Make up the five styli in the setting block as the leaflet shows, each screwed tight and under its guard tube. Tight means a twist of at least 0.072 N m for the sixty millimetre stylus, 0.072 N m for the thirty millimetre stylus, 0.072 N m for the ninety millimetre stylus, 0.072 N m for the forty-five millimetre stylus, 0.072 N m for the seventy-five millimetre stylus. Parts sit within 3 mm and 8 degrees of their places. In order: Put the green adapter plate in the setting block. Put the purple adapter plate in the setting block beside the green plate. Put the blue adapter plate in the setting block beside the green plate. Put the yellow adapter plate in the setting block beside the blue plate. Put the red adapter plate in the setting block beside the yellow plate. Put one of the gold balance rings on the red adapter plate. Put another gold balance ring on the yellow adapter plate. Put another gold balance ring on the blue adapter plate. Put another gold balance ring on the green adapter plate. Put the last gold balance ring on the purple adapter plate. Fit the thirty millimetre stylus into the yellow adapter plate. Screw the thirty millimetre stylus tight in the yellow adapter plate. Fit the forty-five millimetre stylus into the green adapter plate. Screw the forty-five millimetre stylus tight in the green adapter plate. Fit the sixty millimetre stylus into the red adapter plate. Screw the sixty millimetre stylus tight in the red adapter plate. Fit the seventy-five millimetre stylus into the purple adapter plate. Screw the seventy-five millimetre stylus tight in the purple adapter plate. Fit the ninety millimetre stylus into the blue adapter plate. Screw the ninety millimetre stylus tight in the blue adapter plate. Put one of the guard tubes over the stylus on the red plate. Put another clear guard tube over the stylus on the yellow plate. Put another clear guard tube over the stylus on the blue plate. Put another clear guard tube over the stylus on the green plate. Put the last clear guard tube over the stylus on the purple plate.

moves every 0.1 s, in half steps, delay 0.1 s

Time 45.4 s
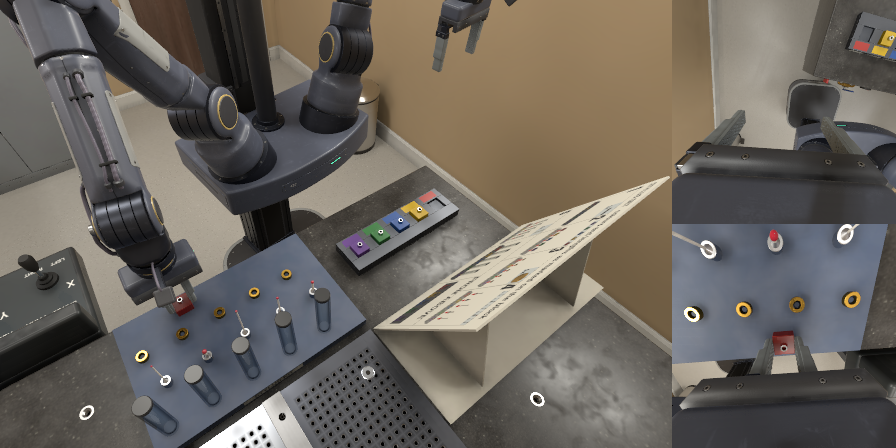C550 R426658339500600500419500442029e403544391 L562609465500600500426500432110e515540527

R542458523
R569464538
R585476546
R593484550
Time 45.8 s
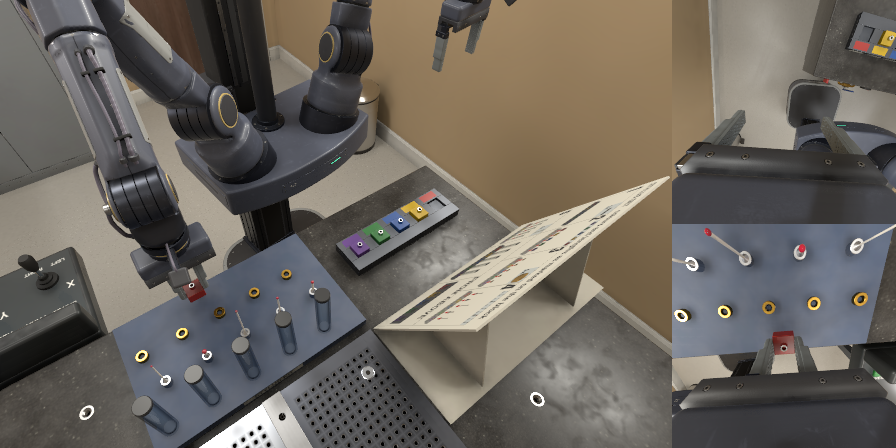C550 R437650344500600499418500442029e405541396 L562609465500600500426500432110e515540527

R595490550
R597494551
R595494550
R595496550
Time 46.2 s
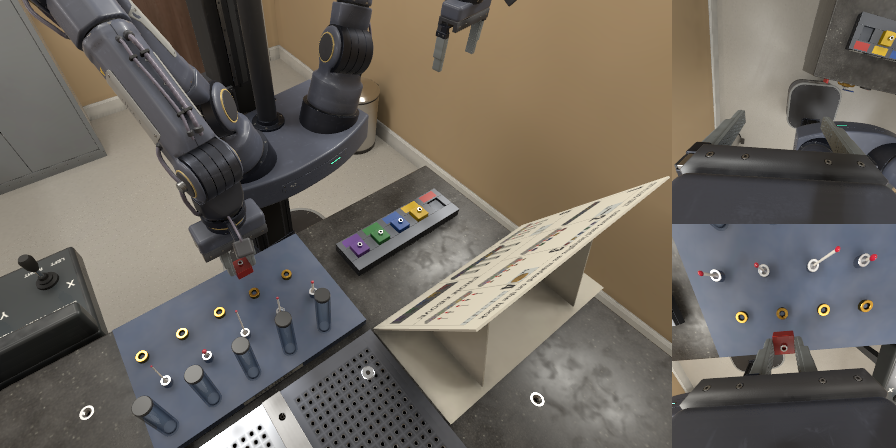C550 R458648355500600500419500442029e409542391 L562609465500600500426500432110e515540527

R595496550
R595494550e540518454
R595494548
R593494548
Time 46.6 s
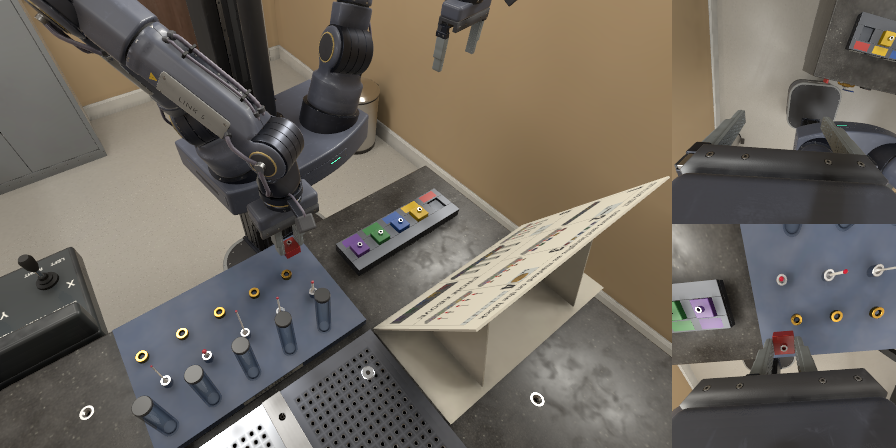C550 R479647365500600500419500442029e418545382 L562609465500600500426500432110e515539527

R597494551
R593494550
R591494549
R593494550
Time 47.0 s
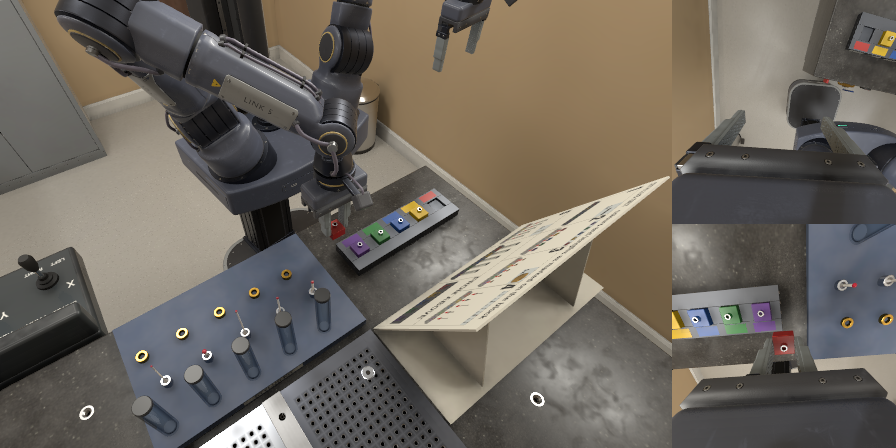C550 R500646376500600500419500442029e435549376 L562609465500600500426500432110e515539527

R593494550e583526488
R595494550
R595494550
R591496547
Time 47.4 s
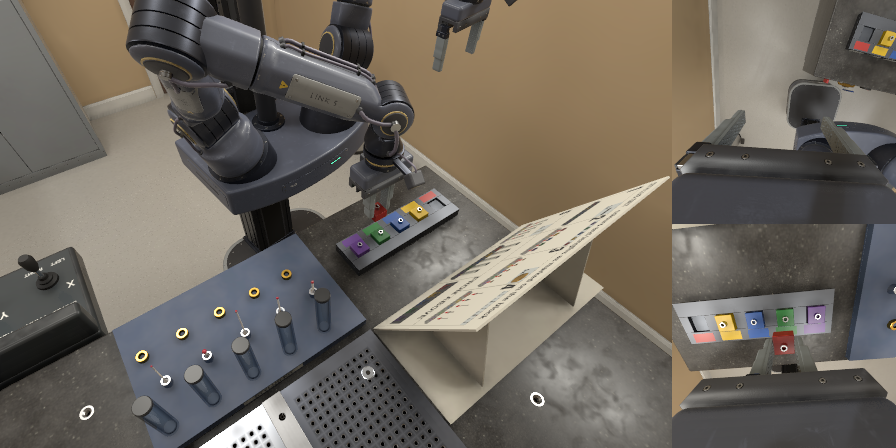C550 R521645387500600500419500442029e453555375 L562609465500600500426500432110e515539527

R593496550
R591500547
R589508547e584542525
R576518542
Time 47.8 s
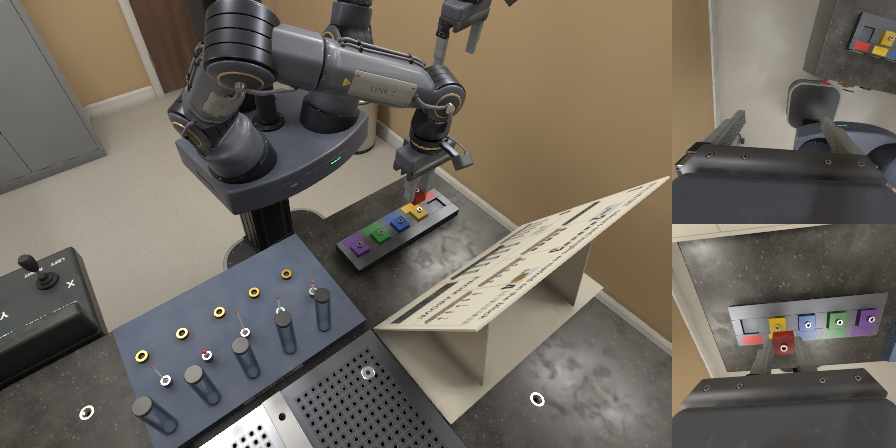C550 R542645397500600500418499442029e473563380 L562609465500600500426500432110e515539527

R549528527
R522530512
R505520503
R500508500
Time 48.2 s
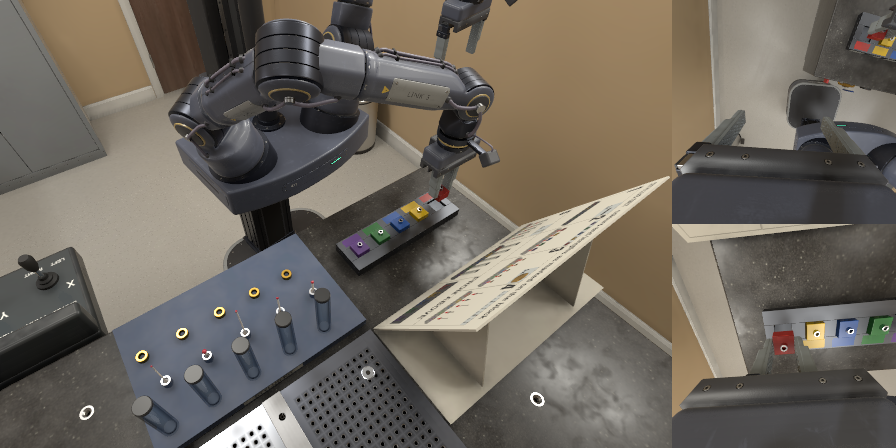C550 R552651402500600500419500442029e480568383 L562609465500600500426500432110e515540527

hold
hold
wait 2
R496498499
R494498499
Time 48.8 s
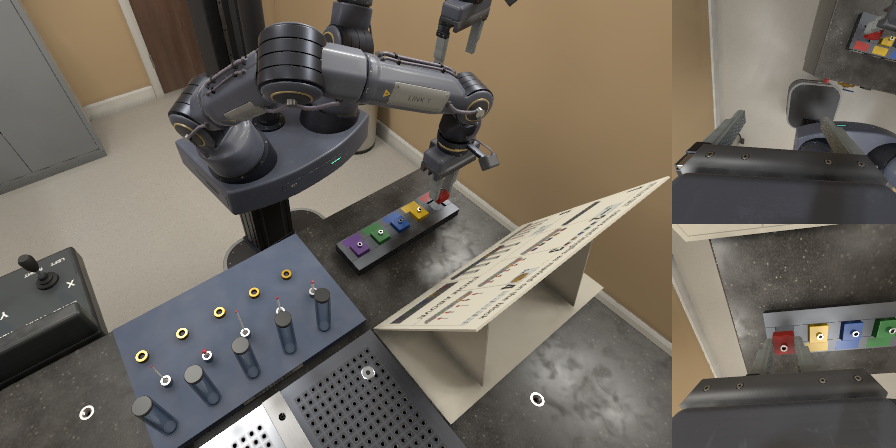C550 R552652402500600500419500442029e480568383 L562609465500600500426500432110e515540527

hold
R496498499
hold
hold
R498512500
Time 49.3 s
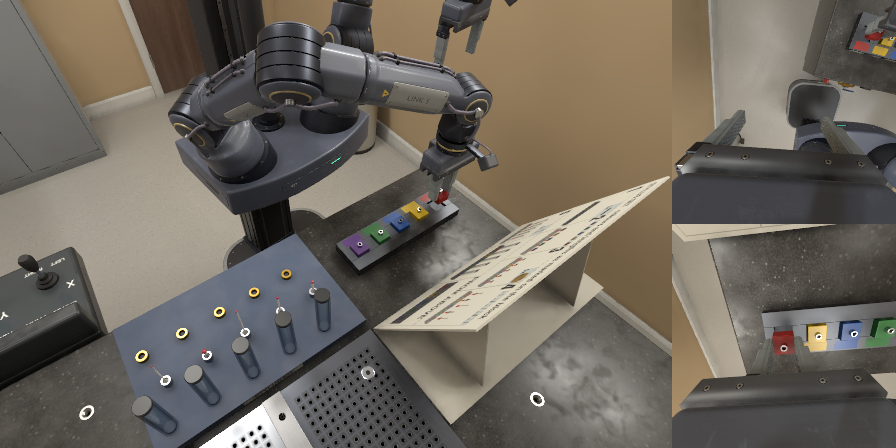C550 R552652402500600500419500442029e480568383 L562609465500600500426500432110e515540527

R498524500
R496524499
R496520501
R498516501
